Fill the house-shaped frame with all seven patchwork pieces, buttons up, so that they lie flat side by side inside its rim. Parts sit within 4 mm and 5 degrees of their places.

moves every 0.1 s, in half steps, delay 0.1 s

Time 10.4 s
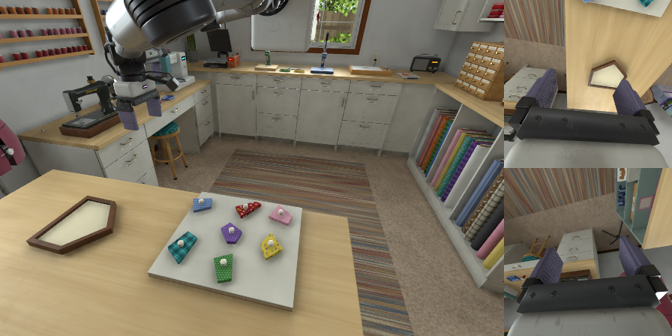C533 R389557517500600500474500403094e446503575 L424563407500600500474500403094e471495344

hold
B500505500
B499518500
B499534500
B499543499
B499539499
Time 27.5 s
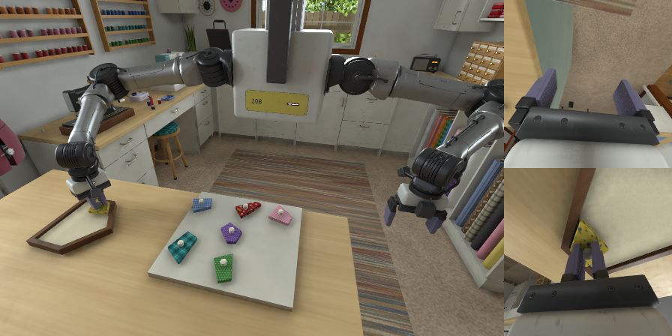C533 R376631396501600500441500419015e371552471 L604618366500600500597500476094e666550414

R500506500
hold
R500502500
hold
hold
R500500500500500500515
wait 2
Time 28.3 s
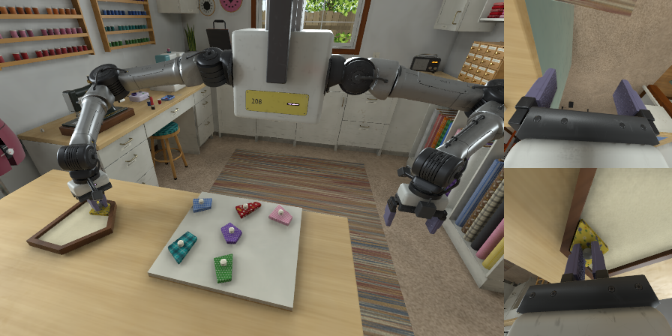C533 R376632397500600500441500419015e372552471 L604618366500600500597500476094e666550414

hold
hold
hold
R500494500
R500484500
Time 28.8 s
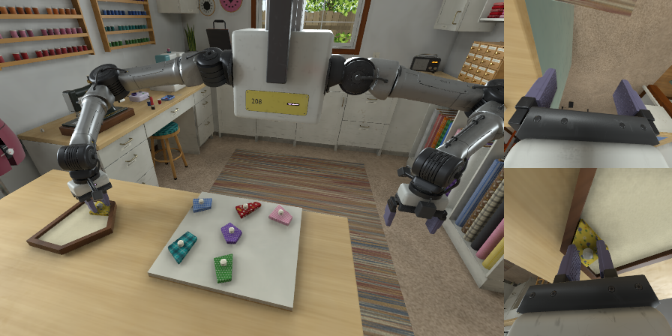C533 R376632397500600500441500419030e371552471 L604618366500600500597500476094e666550414

R504468499
R511452496500496500500
R533444491500488500500
R563444485500476500500
R589456478500466500507
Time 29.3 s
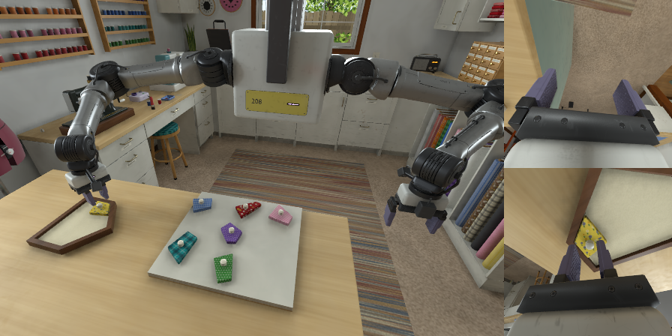C533 R380622395500600500446500416030e371549472 L604618366500600500597500476094e666550414

R601472475500462500500
R606488473500462500500
R608496474500460500500
R608500474502460500500
R608500472500460500500e513520427
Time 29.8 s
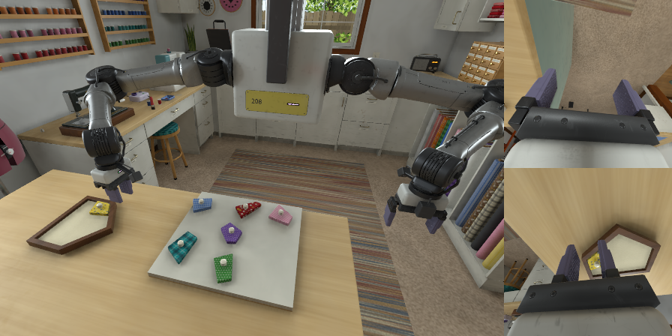C533 R406617389500600499477499403037e373554460 L604618366500600500597500476094e666550414

R608500472500460498500
R608500474500460498500
R607500476500460500500
R608500474500460500500
R608500474500460500500
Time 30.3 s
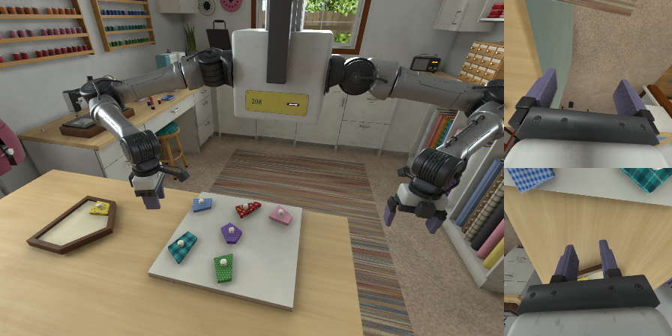C533 R435617383500600499513500401037e379560439 L604618366500600500597500476094e666550414

R608500474500460500500
R608500474500460500500
R608500474500460500500e560512410
R608504474500460500500
R606510473500460500500
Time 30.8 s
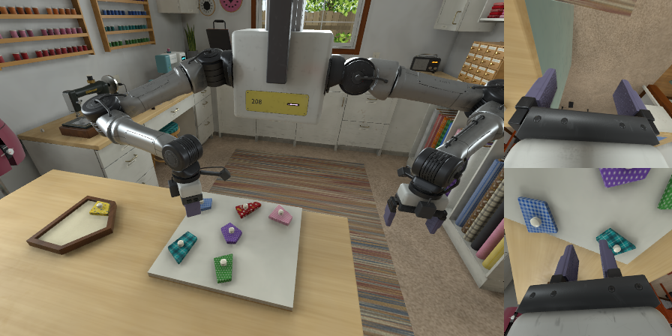C533 R463617376500600500548500412037e395565416 L604618366500600500597500476094e666550414

R597516476500464498500
R584518479500468498500
R563518485500478500500
R537514491500486500500
R515510497
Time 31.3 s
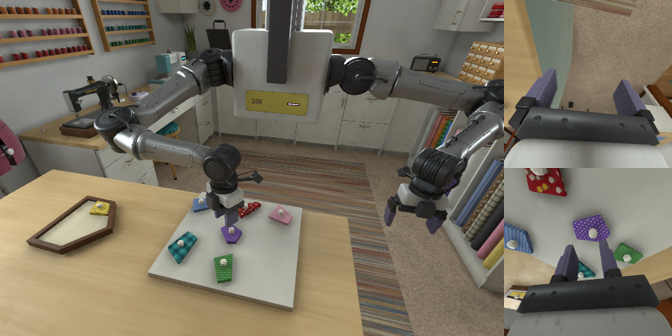C533 R484621371500600500570500428037e410569403 L605618366500600500597500476094e666550414

hold
hold
hold
R500516500
R500530500
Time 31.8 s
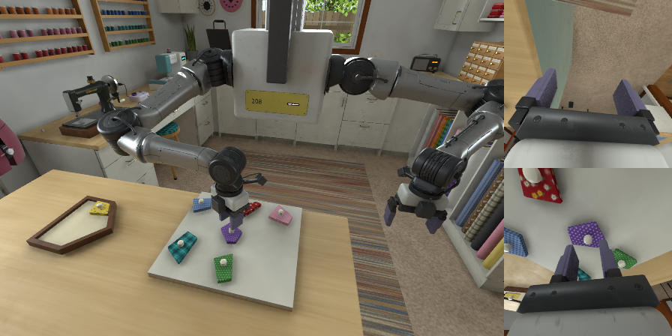C533 R485622371500600500571500429037e410569403 L604618366500600500597500476094e666550414

R500540500
R500538500500500500473
R500532500
R500522500
R500510500
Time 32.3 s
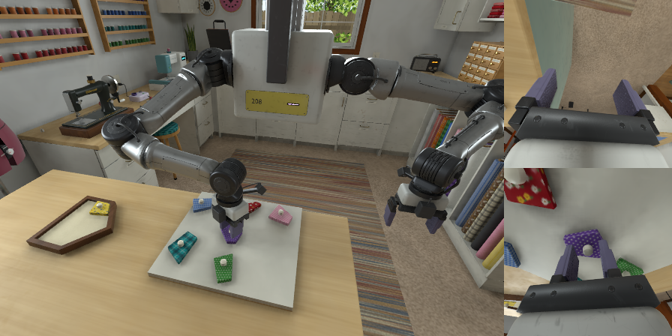C533 R485630371500600500571500429037e411573404 L604618366500600500597500476094e666550414

hold
hold
hold
hold
hold
R500488500
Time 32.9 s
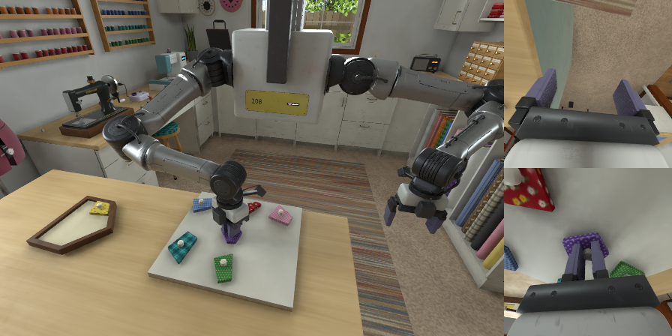C533 R485632371500600500571500429015e411574404 L604618366500600500597500476094e666550414

R500476500
R494462501498504500500
R485452501500514500500
R464450505500532500500
R446456505500548500500
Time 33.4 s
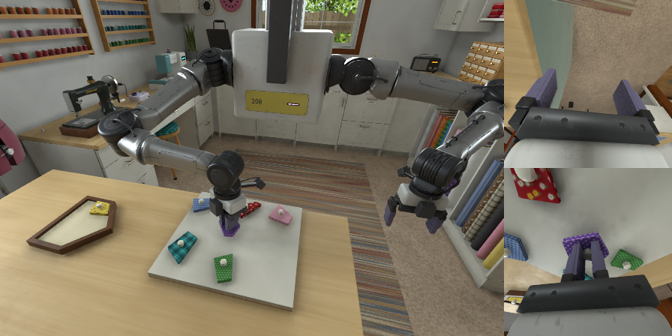C533 R482622371500600500563500422015e407570405 L605618366500600500597500476094e666550414

R431474508502560500500
R425488509502568500500
R425496509500570500500
R425498509500568500500
R423500508500568500500
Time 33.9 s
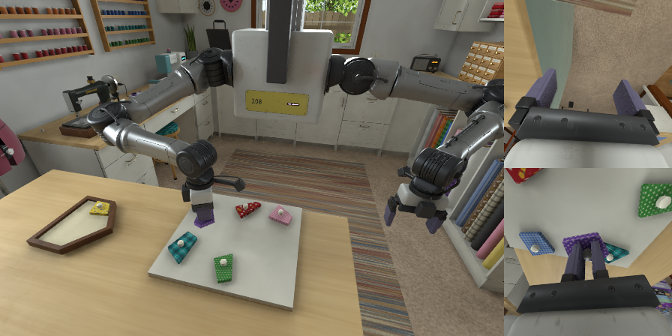C533 R465618373500600500515500401015e397568415 L604618366500600500597500476094e666550414

R423502508500568500500
R425500509500568502500
R425500509500568502500
R423500508500570500500
R423500508500570500500
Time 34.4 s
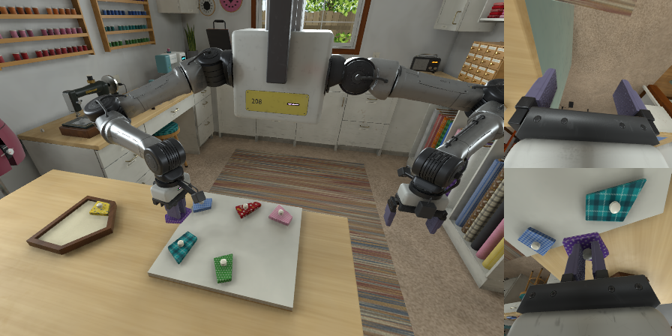C533 R443618375500600500449500414015e385566432 L605618366500600500597500476094e666550414

R423500508500568500500
R423500508500568500500
R425500509500568500500e478482544
R425500509500568502500e481482541
R423500508500568502500e483484541
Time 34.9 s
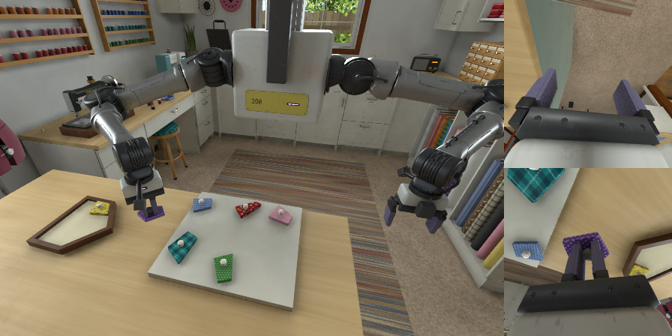C533 R423618377500600500409500459015e378563445 L604618366500600500597500476094e666550414

R423500508500568500500e485488542
R423500508500568500500e486484538
R425500509500568500500
R425500509500568500500
R425500509500570502500
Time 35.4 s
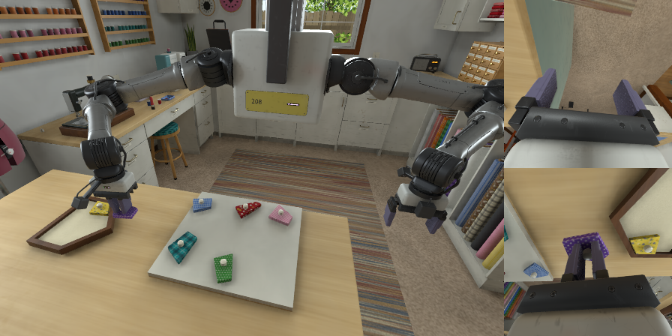C533 R403618379500600500402500520015e375559454 L604618366500600500597500476094e666550414

R423502508500570502500
R425504507500566500500
R433512506498560500500
R443520506500550502500
R462526504500534502500
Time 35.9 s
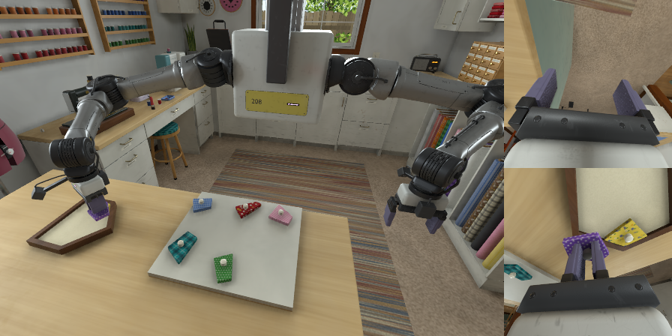C533 R385620380500600500428500569015e374558460 L604618366500600500597500476094e666550414

R479526502500518500500
R494524501500508500500
R498518502
R500508500
hold
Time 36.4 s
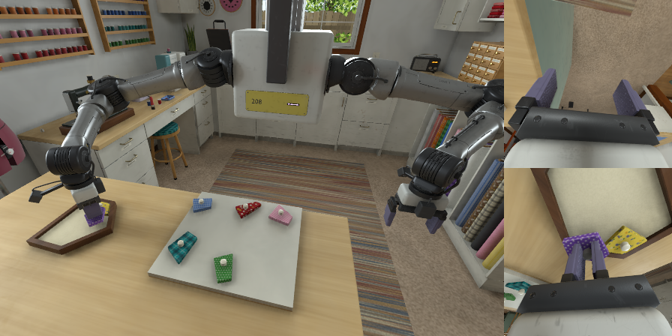C533 R382625381500600500434500575015e374560460 L605618366500600500597500476094e666550414

hold
R502512500
R502524500
R502528502
R500524500
R500518500
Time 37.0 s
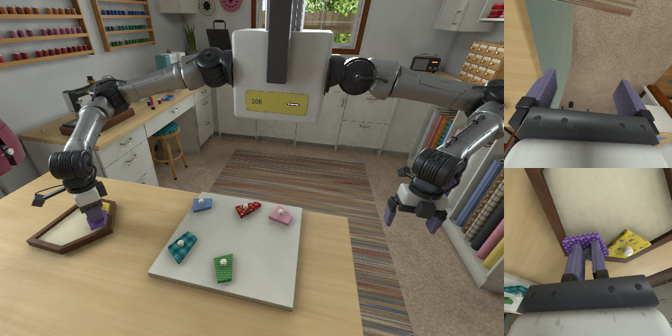C533 R383630381500600500434500575015e374561459 L605618366500600500597500476094e666550414

R500514500
R500510500
R500508500
hold
hold
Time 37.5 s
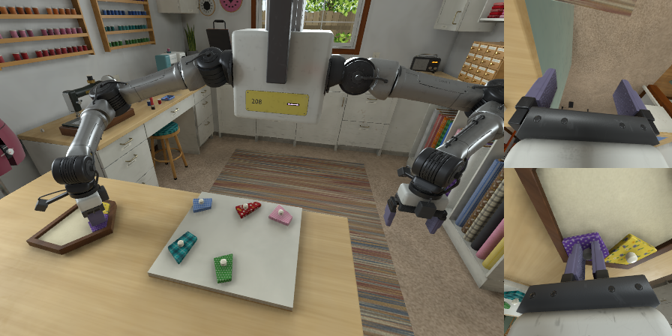C533 R383633381500600500434500575015e375562459 L604618366500600500597500476094e666550414

R500502500500500500515
hold
hold
hold
hold
